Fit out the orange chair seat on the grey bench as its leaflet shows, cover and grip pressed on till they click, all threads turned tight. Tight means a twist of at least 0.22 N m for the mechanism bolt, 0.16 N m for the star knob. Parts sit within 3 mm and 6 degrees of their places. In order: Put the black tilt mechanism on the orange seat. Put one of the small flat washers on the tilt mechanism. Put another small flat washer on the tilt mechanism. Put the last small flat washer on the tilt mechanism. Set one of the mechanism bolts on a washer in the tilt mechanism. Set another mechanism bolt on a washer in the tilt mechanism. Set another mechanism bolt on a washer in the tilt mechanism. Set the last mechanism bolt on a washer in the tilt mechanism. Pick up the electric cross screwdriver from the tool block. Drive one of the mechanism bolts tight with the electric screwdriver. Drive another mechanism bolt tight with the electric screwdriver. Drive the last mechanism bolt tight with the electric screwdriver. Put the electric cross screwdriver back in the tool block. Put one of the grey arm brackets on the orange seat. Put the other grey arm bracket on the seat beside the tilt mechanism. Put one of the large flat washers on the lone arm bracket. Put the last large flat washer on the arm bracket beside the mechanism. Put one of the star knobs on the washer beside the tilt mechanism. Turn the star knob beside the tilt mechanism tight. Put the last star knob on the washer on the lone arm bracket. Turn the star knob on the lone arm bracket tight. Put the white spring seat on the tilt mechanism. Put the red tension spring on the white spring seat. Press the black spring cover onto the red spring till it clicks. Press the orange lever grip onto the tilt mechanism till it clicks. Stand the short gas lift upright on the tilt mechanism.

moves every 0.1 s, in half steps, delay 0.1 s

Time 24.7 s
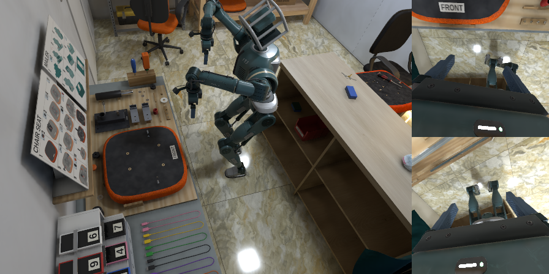C552 R515740590500600499491501600110e525697664 L501749492499600500491500600110e574699475

hold
R500496500 L500496500
R500482500e500482500 L500482500e500482500
R500466500e500464500 L500466500e500464500
R500454500e500456500 L500454500e500456500
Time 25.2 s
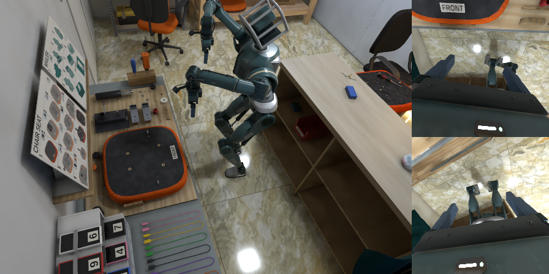C552 R515737590501600499491501600110e525695664 L500746492499600500491500600110e574697475

R500448500e502454498 L500448500e500454502
R500450500e502456498 L500450500e500456502
R500458500e500460500 L500458500e500460500
R500460500e500460500 L500460500e500460500
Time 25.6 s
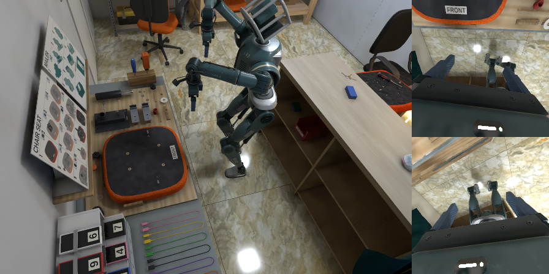C552 R515726591500600499491501600110e526685664 L501735492499600500491500600110e574687475

R500462500e500460500 L500462500e500460500
R500464500e498462502 L500464500e500462500
R500474500e498464502 L500474500e501464496
R500488500 L500490500
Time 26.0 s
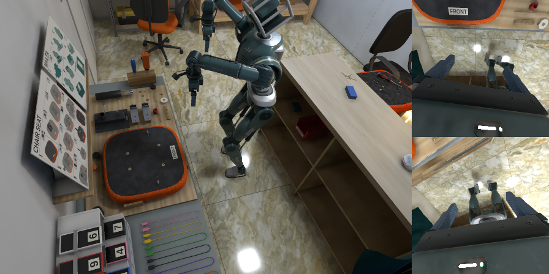C552 R515718590500600499491501600110e526677664 L501727492499600500491500600110e574679475

hold
L500500500
hold
hold
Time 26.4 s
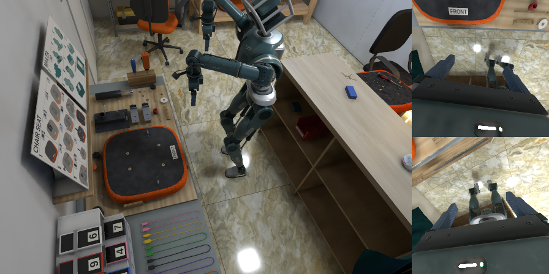C552 R515718590501600499491501600110e525674664 L501727492499600500491500600110e574676475

hold
R500500498
R503500497497500497500
R508502493491500494500
R512502490488500489500
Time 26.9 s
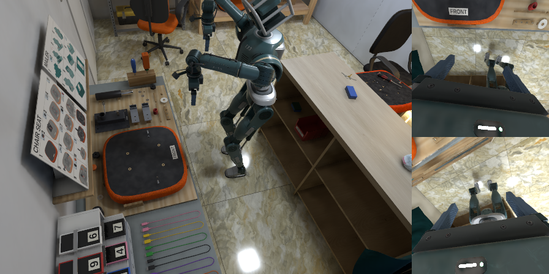C552 R516718590501600498491502600110e525675664 L501727492499600500491500600110e574676475

R517500485485502486500e497506514
R522498482481502484500e500506518
R527496481478502481500e499512522
R529492478474504476500e497518524
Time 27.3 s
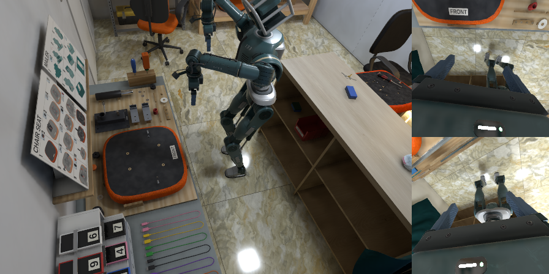C552 R519718587511599487493514599110e524676667 L501727492499600500491500600110e574676475

R530486474469506473500e496520528
R533480472466508470500e497522532
R533470472464510468500e499524534
R531460472461514465500e498528536
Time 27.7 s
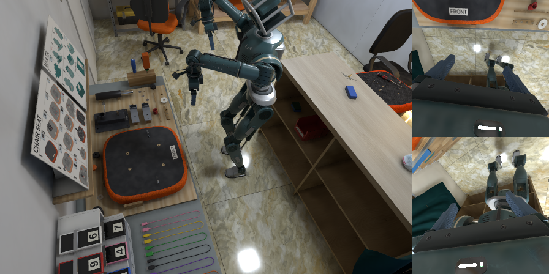C552 R526715582528589465502536593110e524681673 L501727492499600500491500600110e574676475

R527448471457516460500e499534541
R520438476456520458500e503534542
R509428479454524455500e507536544
R497420487455526451500e508538547
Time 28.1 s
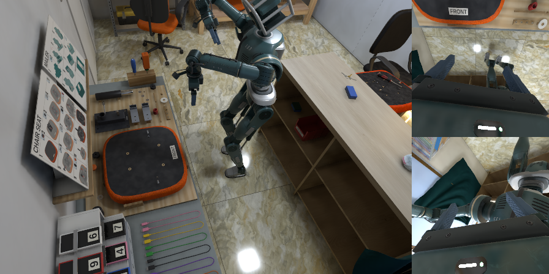C552 R531704576544563436527559576110e524687682 L501727492499600500491500600110e574676475

R480416496456530448500e511540545
R462412504455536445500e516540549
R443410516455540441500e520542549
R426420529460542440500e524542550
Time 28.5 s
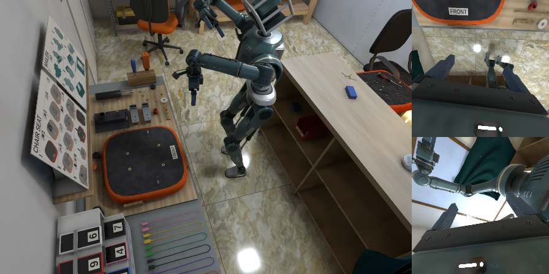C552 R527686575541519411566561543110e527695692 L501727492499600500491500600110e574676475

R409434544463546437500e528544549
R393448559464548431500e534544550
R382472573467550427500e538544549
R376500584473552427500e543542548
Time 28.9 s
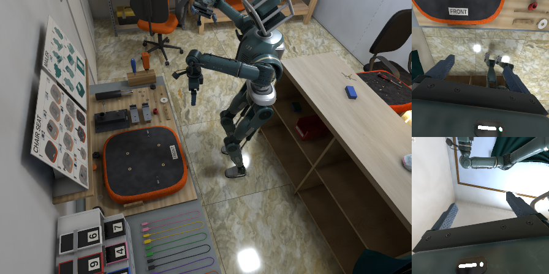C552 R508671584507478403596527501110e533704703 L501727492499600500491500600110e574676475

R375532598478554422500e549536545
R383562608483554419500
R400594611488552415500e557534541
R422622616492550412500e561530538
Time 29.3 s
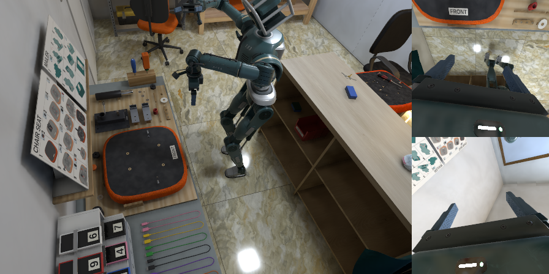C552 R481677605454474415587468463110e544712713 L501727492499600500491500600110e574676475

R453646615499548412500e564522534
R484658611506544415500e565518530
R516660604515538419500
R543646595527530430500
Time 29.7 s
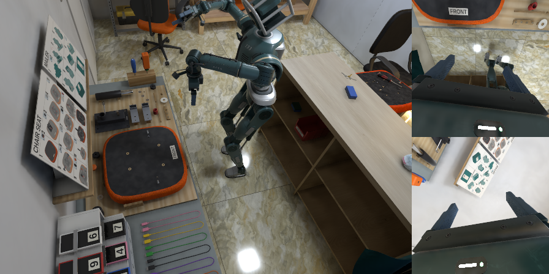C552 R470708630422515439532426441110e558718721 L501727492499600500491500600110e574676475

R559620586543520444500
R567592580556506459500
R569568580564492467500
R564550590561490466500
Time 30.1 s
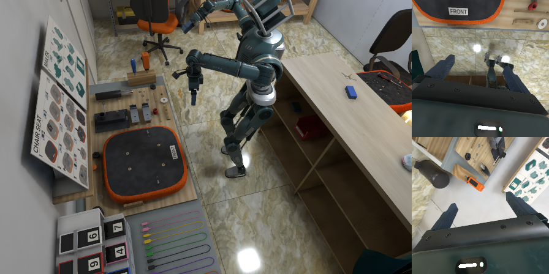C552 R483735650431562464491442419110e569718724 L501727492499600500491500600110e574676475

R555540624542514456500
R532534664505564450500
R512528672474602458500
R505522659466616470500
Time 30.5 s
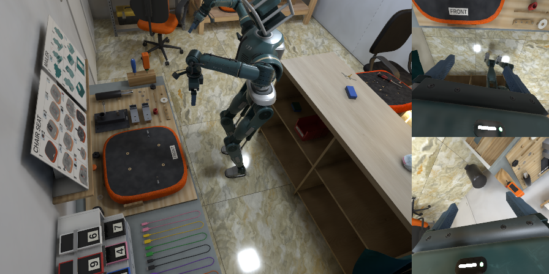C552 R495744677454588492463472411110e576718726 L501727492499600500491500600110e574676475

R509518645466616478500
R520518643469614483500
R532518638473610484500
R543518632474610486500e535488497
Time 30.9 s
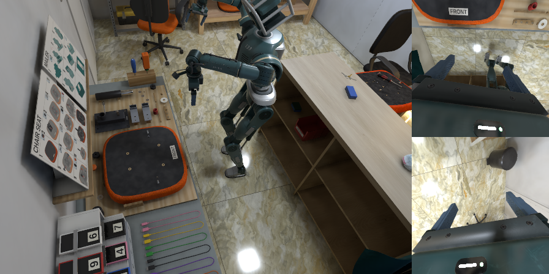C552 R498749709469595501407470479110e585717727 L501727492499600500491500600110e574676475

R551514624478604489500e535484497
R560512619482602490500
R565508606484596490500
R571508599486594491500
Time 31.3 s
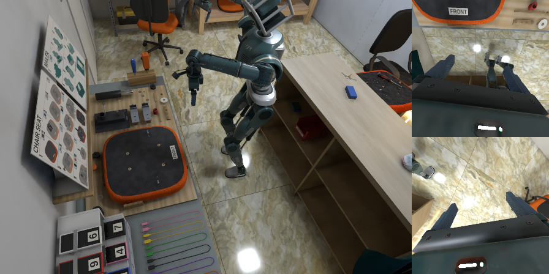C552 R510753737481598504420482558110e593715726 L501727492499600500491500600110e574676475

R574506592488590491500
R574502582490584492500
R576500574491580492500
R574498565493576494500
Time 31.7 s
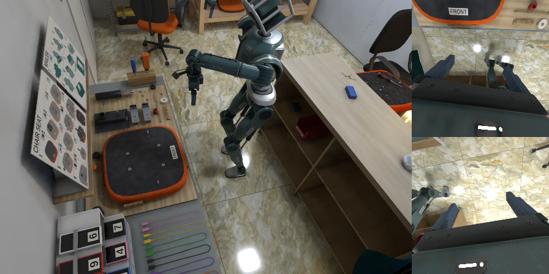C552 R526754757491599504475494597110e598712725 L501727492499600500491500600110e574676475

R572496556493570494500
R569494550495564495500
R566494543497558497500
R560494535497552497500
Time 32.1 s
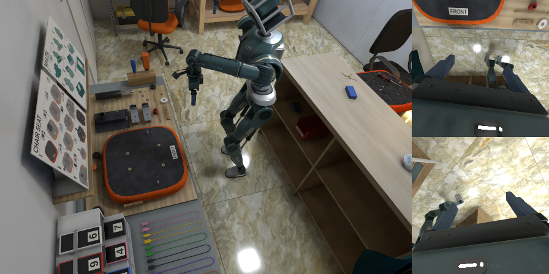C552 R542752770496600503528498596110e603710724 L501727492499600500491500600110e574676475

R556492533497548497500
R549494527497542497500
R542494521498536498500
R535494516498530498500
